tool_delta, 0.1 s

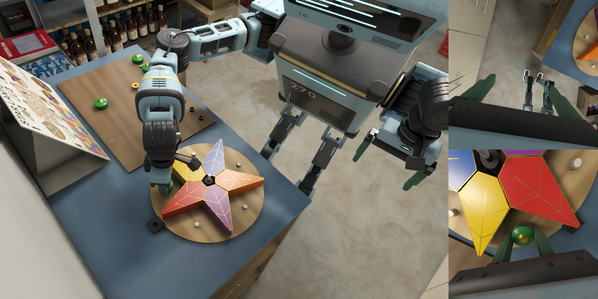R -97 747 444, -1 100 0, -1 0 -100, 42. L 412 546 388, 0 100 0, -80 0 60, 110. Base. Camera 784, 7 79 61, 100 -9 0

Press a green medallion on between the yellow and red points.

R500500507500500500491 L500500500 B500500500
